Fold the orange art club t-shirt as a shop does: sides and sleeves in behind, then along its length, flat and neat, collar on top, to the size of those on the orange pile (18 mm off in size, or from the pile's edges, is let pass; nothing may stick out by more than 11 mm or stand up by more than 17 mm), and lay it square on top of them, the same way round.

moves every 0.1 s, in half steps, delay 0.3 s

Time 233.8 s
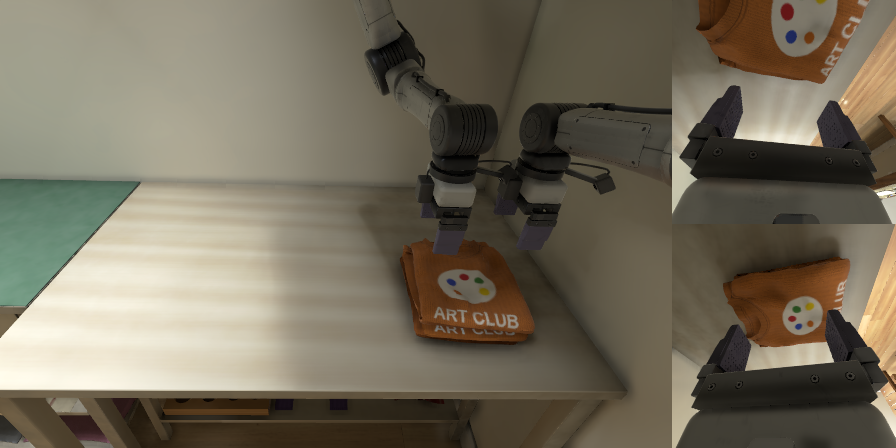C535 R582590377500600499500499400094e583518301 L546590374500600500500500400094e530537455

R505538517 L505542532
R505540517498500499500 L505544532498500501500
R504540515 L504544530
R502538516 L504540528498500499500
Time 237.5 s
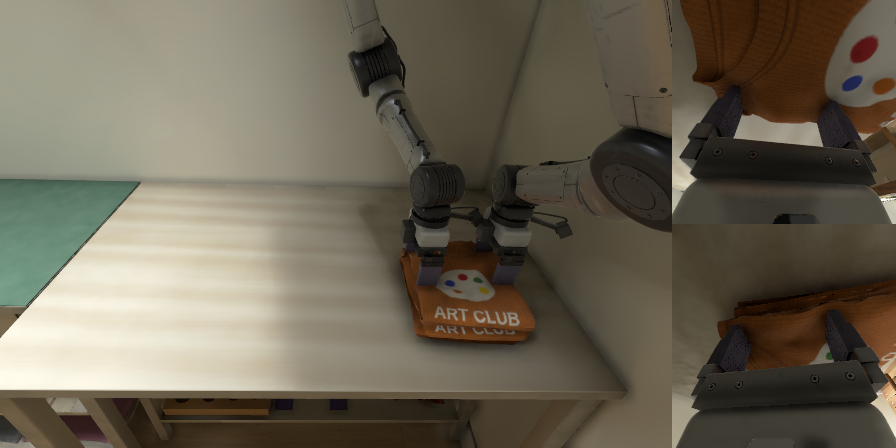C535 R583619387500600496500496400094e575529320 L546619385500600496505496400094e521540458

hold
L500500500500498500500
hold
hold
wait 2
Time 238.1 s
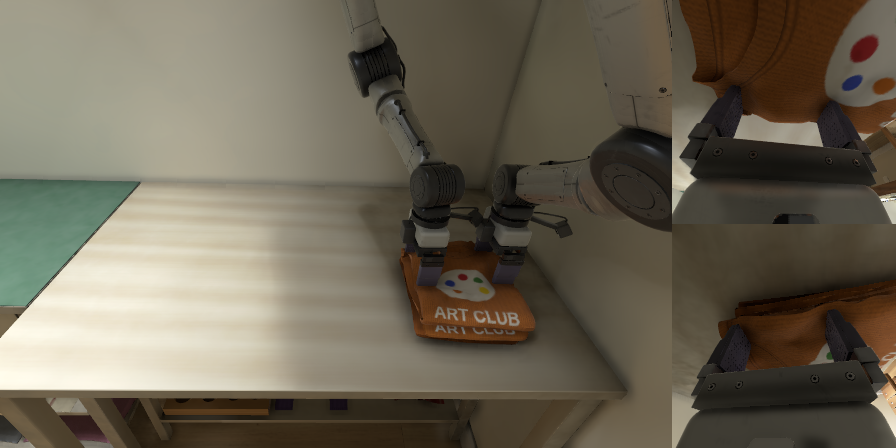C535 R583619387500600496500496400094e575529320 L546619385500600496505496400094e521540457

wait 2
L500494500
L500486500
L500478500
L500472500e510492512
L500470500
L500472500
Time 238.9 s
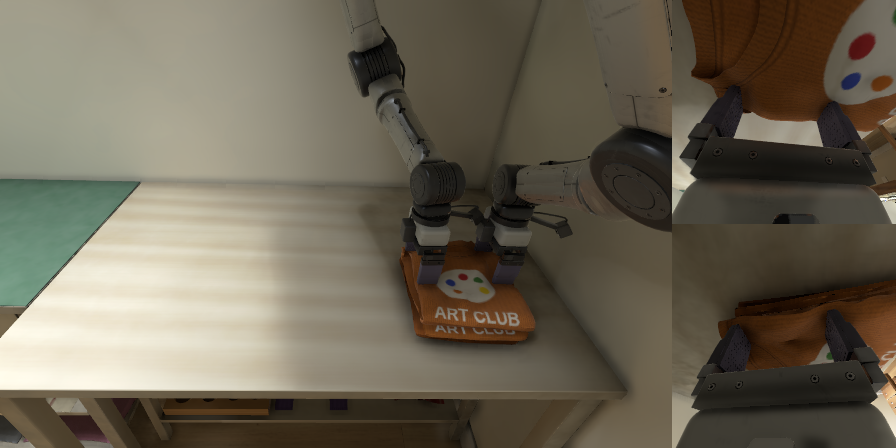C535 R583619387500600496500496400094e575529320 L546617385500600497505497400094e521539459

L500478500
L499484498500500500486
L501492489
L501498475502502499472
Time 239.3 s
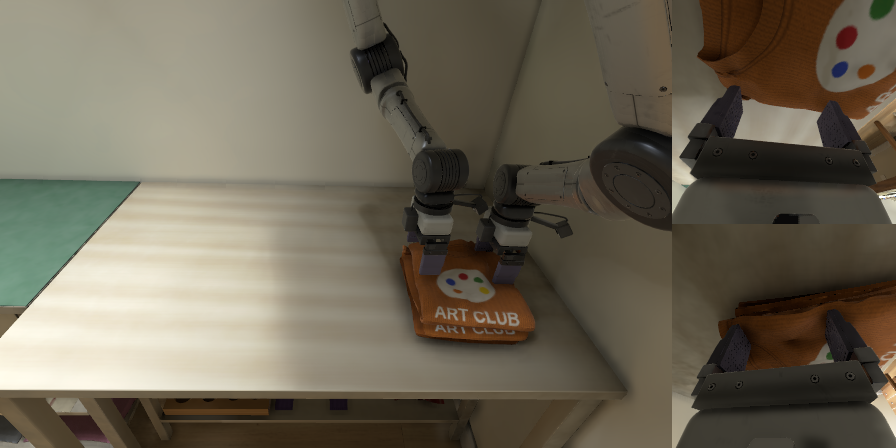C535 R583619387500600496500496400094e575528320 L546611385500600496505496400094e523538461

L501500454
L501500439502504501464
L501500429502504501500e518506430
L501500425502504499468e516502427
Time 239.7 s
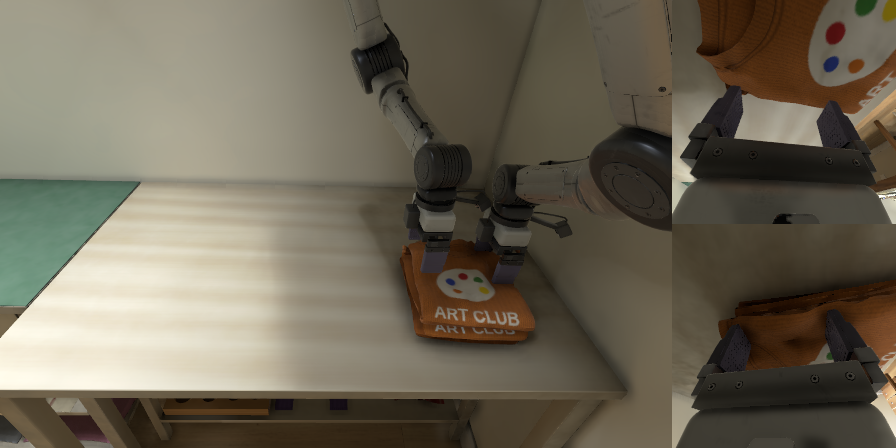C535 R583619387500600496500496400094e575528320 L546609381500600497505497400085e524539456

L502500427502502499500e510500426
L501500437502502501500e509498435
L502500462e518494462
Le528488490
